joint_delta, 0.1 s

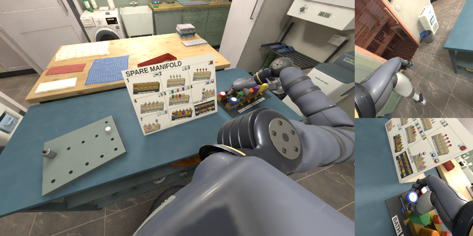R joints 115 134 -101 102 105 -79 -56, 215 -600 82, 1 0 -100, 92 40 0, 30, tips 15 23 124, 24 69 125, 6 69 125, -10 42 56, -22 42 51. L joints 58 134 -56 123 96 -53 30, 297 558 239, 0 0 -100, -88 -48 0, 96, tips 15 12 123, 21 -106 124, 4 -106 125, -12 -107 122, -28 -104 102. Torso joints 682. Base. Head -45 52. Camera 102 -52 525, 43 -43 -79, -71 -70 0

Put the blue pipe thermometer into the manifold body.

R501500494497499502497485t502521494i499491498m500490496r500500500l501499501 L499500503501499499503500 B500500500
